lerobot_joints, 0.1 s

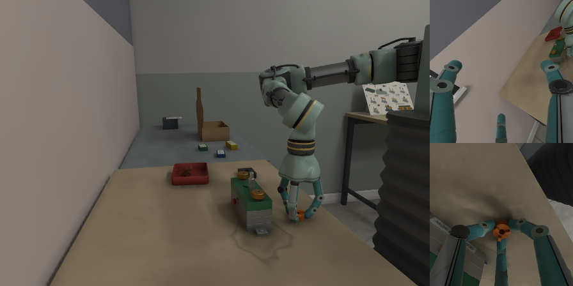R joints 81 30 -101 114 -132 95 129, 418 -106 16, 0 0 -100, -32 95 0, 28, tips 0 -22 147, 20 11 147, -19 11 147. L joints -20 61 41 138 -97 44 -124, 417 309 325, 79 -61 -11, -61 -76 -21, 142, tips 0 82 147, 71 -41 147, -71 -41 147. Torso joints 422. Base. Camera 725 466 337, -18 -96 -23, -98 19 -2
{"right_j1.pos": 81.4, "right_j2.pos": 30.4, "right_j3.pos": -100.8, "right_j4.pos": 114.3, "right_j5.pos": -132.2, "right_j6.pos": 95.0, "right_j7.pos": 128.5, "right_grip.pos": 20, "right_thumb_x.pos": 0.0, "right_thumb_y.pos": -22.3, "right_thumb_z.pos": 146.7, "right_index_x.pos": 19.5, "right_index_y.pos": 11.0, "right_index_z.pos": 147.0, "right_middle_x.pos": -18.7, "right_middle_y.pos": 10.9, "right_middle_z.pos": 147.1, "left_j1.pos": -20.4, "left_j2.pos": 61.2, "left_j3.pos": 41.2, "left_j4.pos": 137.6, "left_j5.pos": -96.6, "left_j6.pos": 44.3, "left_j7.pos": -123.9, "left_grip.pos": 100, "left_thumb_x.pos": 0.0, "left_thumb_y.pos": 82.0, "left_thumb_z.pos": 146.6, "left_index_x.pos": 71.1, "left_index_y.pos": -41.1, "left_index_z.pos": 146.5, "left_middle_x.pos": -71.1, "left_middle_y.pos": -41.0, "left_middle_z.pos": 146.5, "t1.pos": 422.1, "forward.pos": 0.0, "left.pos": 0.0, "turn_left.pos": 0.0}

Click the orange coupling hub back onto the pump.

{"right_j1.pos": 81.4, "right_j2.pos": 30.4, "right_j3.pos": -100.9, "right_j4.pos": 114.3, "right_j5.pos": -132.2, "right_j6.pos": 95.0, "right_j7.pos": 128.5, "right_grip.pos": 8, "right_thumb_x.pos": 0.0, "right_thumb_y.pos": -12.3, "right_thumb_z.pos": 141.7, "right_index_x.pos": 4.5, "right_index_y.pos": 3.0, "right_index_z.pos": 139.0, "right_middle_x.pos": -3.7, "right_middle_y.pos": 2.9, "right_middle_z.pos": 139.1, "left_j1.pos": -20.4, "left_j2.pos": 61.3, "left_j3.pos": 41.2, "left_j4.pos": 137.6, "left_j5.pos": -96.6, "left_j6.pos": 44.3, "left_j7.pos": -123.9, "left_grip.pos": 100, "left_thumb_x.pos": 0.0, "left_thumb_y.pos": 82.0, "left_thumb_z.pos": 146.6, "left_index_x.pos": 71.1, "left_index_y.pos": -41.1, "left_index_z.pos": 146.5, "left_middle_x.pos": -71.1, "left_middle_y.pos": -41.1, "left_middle_z.pos": 146.5, "t1.pos": 422.1, "forward.pos": 0.1, "left.pos": 0.1, "turn_left.pos": 0.0}
